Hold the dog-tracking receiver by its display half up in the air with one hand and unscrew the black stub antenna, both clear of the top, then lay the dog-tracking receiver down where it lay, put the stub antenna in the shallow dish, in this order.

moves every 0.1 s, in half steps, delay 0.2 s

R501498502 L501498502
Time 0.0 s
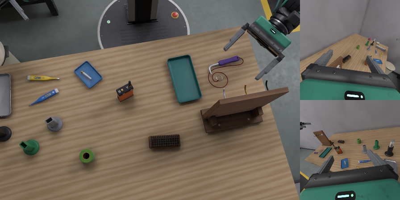C575 R399715361563531429423513437110e384777446 L570692329431532435432503573110e657733417

hold
R503500498500498500500
R510502493497494499500
R516502487497490499500
R521504481497486499500e500500474
R528506474497482499500e500500467
R537506469497478499500e501498461
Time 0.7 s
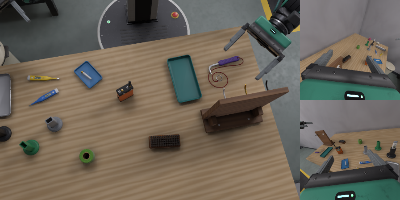C575 R401716359566530431426513434110e384777444 L570692329431532435432502573110e657733417

R545508466496474501500e500496460
R550508462494472499500e502496456
R556510461494470499500e501494451
R562510459494468499500e501492447
R568512458493466500500
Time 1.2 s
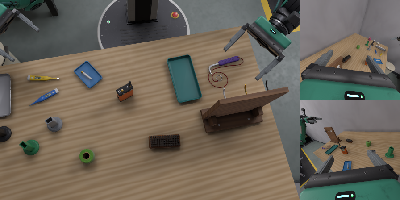C575 R413718349582527449445510417110e384776431 L570692329431532435432502573110e657733417

R572514457493464500500
R578516458494462502500
R581516463492462503500e502478438
R582518465492464503500e500474442
R582522468494466502500e502474441
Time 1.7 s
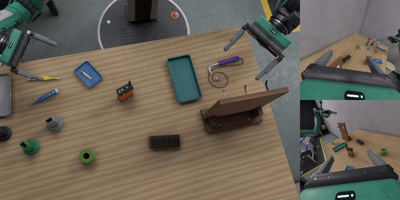C575 R430722338593525475473506404110e385773417 L570692329431532435432502573110e657733417

R579526471494466502500e504474440
R576530476495466503500e503470443
R572534479495468503500e501466444
R567536482496470505500e501464447
R559538485496474505500e501462451
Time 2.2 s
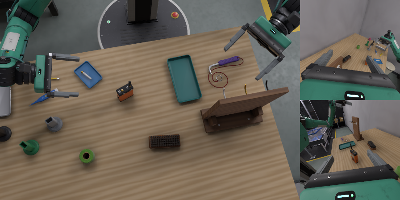C575 R453729329596527506507500400110e385766402 L570692329431532435432502573110e657733417

R552540487496476505500e502462456
R543544489497478507500e501462458
R532544491497482507500e501462461
R525544491497484507500e500464467
R519542492498486508500e501464468
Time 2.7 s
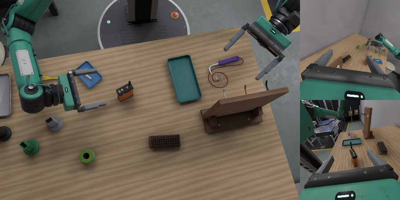C575 R469741324590532530532497405110e386756389 L570692329431532435432502573110e657733417

R512540492498488508500e500466471
R506536494497490507500e501470476
R501534494499492506500e501472480
R497528495499494506500e501474483
R495524496499496506500e502480484
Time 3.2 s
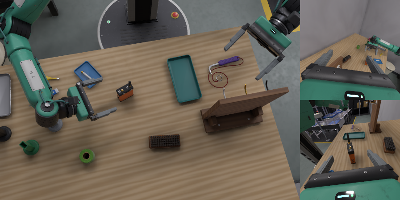C575 R473753321583538541545498411110e385746381 L570692329431532435432502573110e657733417

R495520496499496506500e501482487
R496516498e502486489 L499498503
R497510499499498503500e503492493
R497504502e504498495
R498500501e504500495
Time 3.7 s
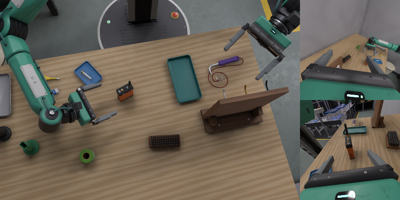C575 R472759320579541544549500413110e385741378 L570692329431532435432502573110e657733417

hold
hold
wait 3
R501496504
hold
hold
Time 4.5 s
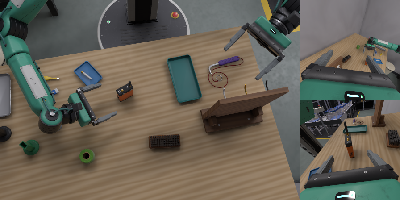C575 R472760320579542545549500413110e385740378 L570692329431532435432502573110e657733417

hold
R522502515500498500460
R542506527500498500460
R553512532498498501466
R553518532
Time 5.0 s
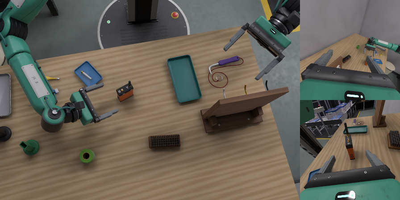C575 R475760322578542546550500413089e385740377 L570692329431532435432502573110e657733417

R546518527
R536516522499500498500
R519508514
hold
R499498503
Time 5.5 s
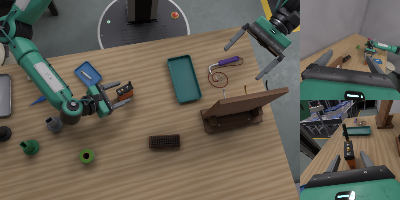C575 R487765329578543546551500414066e388745378 L570692329431532435432502573110e657733417

hold
R501498502500500500460
R501498502500500500460
R498498501500500500460
R498498501500500500471
hold
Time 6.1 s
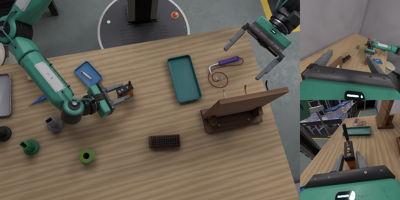C575 R488765329578542546551500414025e388745378 L570692329431532435432502573110e657733417

hold
R499494503 L497498502500500500460
R499476503 L487498502502500499460
R500454500 L472496504504500495460
R499428498496504501500 L455494504508498490460
R497412495492510503500 L439494502511498491460
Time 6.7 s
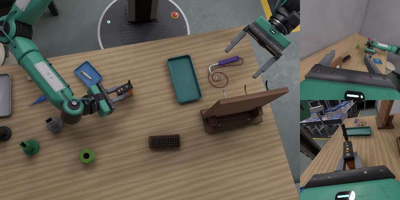C575 R487762329578543546551500414025e387743377 L568692329432533435432502573074e656732414

R493418490486518504500 L429494501512498490500
R496432486482524505500e469458508 L427496503513498487500
R495448484480526506500 L426494504513500487500
R495458484478526507500 L426494504513500487500
R492464484479526509500 L427494503513498487500
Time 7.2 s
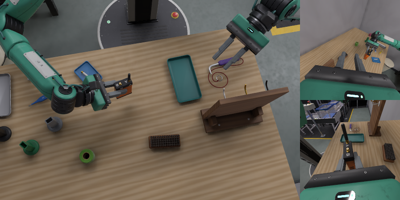C575 R487742326582550528537491408025e380733379 L551691328437547438431502572030e645724396

R492464484479526509500 L427494505514498488500
R493464486478526507500 L428496504514498488500
R495464484478526507500 L428496504513498487500
R492462484479526509500 L427494505513498487500
R492462484479528509500 L427494505513498487500
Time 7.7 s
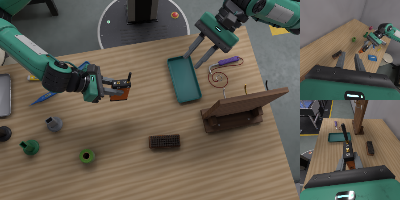C575 R485734321581559500517476405025e374727382 L533690328443560444430500571030e633715382

R492462484478526507500 L428494504513498487500
R492460484478526507500 L430494503512498490500
R493460486478526507500 L431500500512500490500
R492464488481524508500 L433508496512500490500
R493470490484520505500 L441518491509498492500
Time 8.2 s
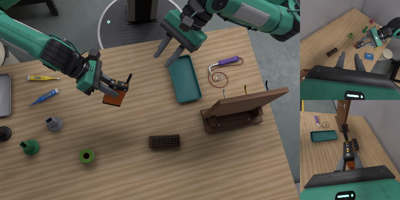C575 R482724316572561468496457410025e370720385 L513689328452573451428500570030e613702369

R496480493489514505500 L457526485504498495500
R499488498 L475528488
L489520491
L497508495
R502496503
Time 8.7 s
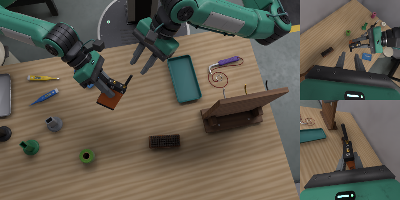C575 R480718313563560450485446417025e370717384 L498696324458579456428500569030e599699364

L501498504
hold
hold
hold
hold
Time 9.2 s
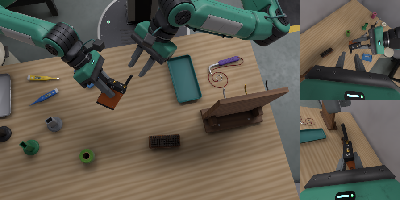C575 R480718313563560450485446417025e370717384 L498696324458579456428500569030e599700364

hold
R504498502 L503496505
hold
L505496504
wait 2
L502500506500500500492
L501502509498508497500
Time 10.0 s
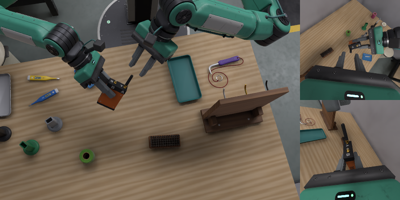C575 R481718313563560450485446417025e370717384 L498696324458579456428500569030e599699364

L499508506482538481500
R502496503 L496510498463570462500
L496510493453584454500
L495510496453586454500
L496510498455586453500
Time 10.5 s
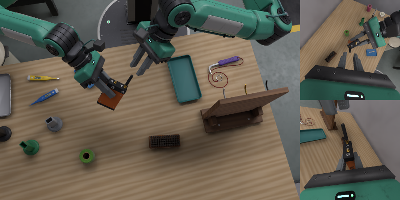C575 R481718313563560450485446417025e370717384 L497698324458580457459526588022e600697365

L496510498455586453500
L497510495452588453500
L497508495452588453500e500496500
L496506498455586453500e500494500
L497506499455588453500
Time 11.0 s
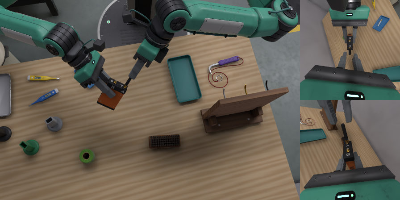C575 R481718313563560450485446417025e370717384 L495701323458580457541559569022e602693365

L499506498453588454500
L499506498452588453500
L499504498452586453500
L498502501453586454500
L501502502454588452500
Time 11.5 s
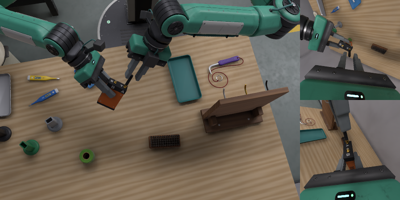C575 R481718313563560450485446417025e370716384 L494704321458580457591535477022e603688366

L501500502456582455478
L501498502472548473500
L501498502492518491500
hold
L502498503502492503500
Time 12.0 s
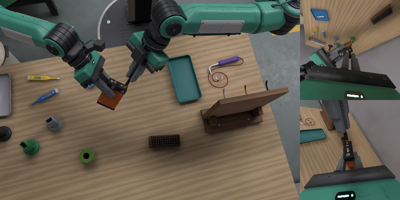C575 R481718313562560450484447417025e370716384 L494705321458580456562490422007e603685367

L502496503519462521500
L502496503537430538500
L503498501545412547500
L503498501546410548500
L504498502546410548500
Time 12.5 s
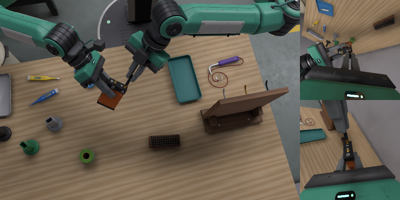C575 R481718313563560450485447417025e370716384 L494705321458580457584516448007e602687366

L504496502548410547500
L504498502546412548500
L504498502546410548500e492532496
L504498502546412548500
R499496503499500498500 L504496502548410547500
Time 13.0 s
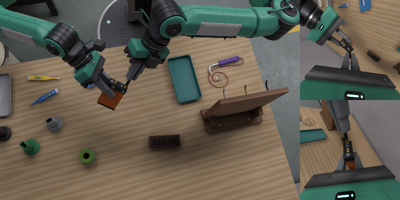C575 R481718313563560450485446417025e371717384 L493705321457580457571559539007e601694365

L504496502548410547500
L504498502545412547500
L506498501548412547500
L507498503548412547500
L505498504548410547500e483534497
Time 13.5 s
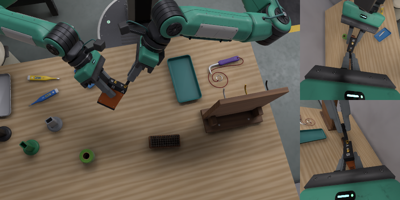C575 R481718313563560450485446417025e371717384 L493704321457580457486541590007e598700364

L505498504548410547500
L502498503548412547500
L505498504548410547500
L505498504547412546500
L503498505548410547500e473540499
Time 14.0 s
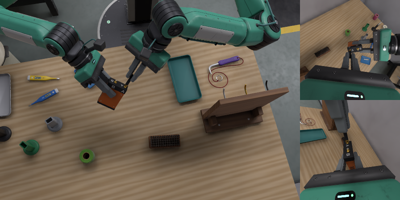C575 R481718313563560450485446417025e370717384 L494704321457579457419487557007e595707363

L503498505548410547500
L502498503548412547500
L502498503548412547500
L503498505548412547500
L503498505549410549500e460542505
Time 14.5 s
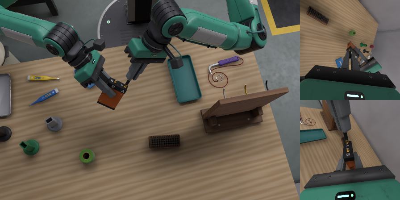C575 R481718313563559450485446417025e370717384 L494704321458579456425442467007e588717363

L503498505543418543500
L502498503528450527500
L502498503511484509500
hold
hold
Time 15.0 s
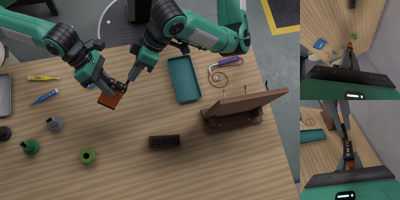C575 R481718313563559450485446417025e370717384 L494704321458579456496450413007e579726364

L502498503500502500511
L502500503495508496500
L501498502478538478500
L499496503462572460500
L502498503455588453500
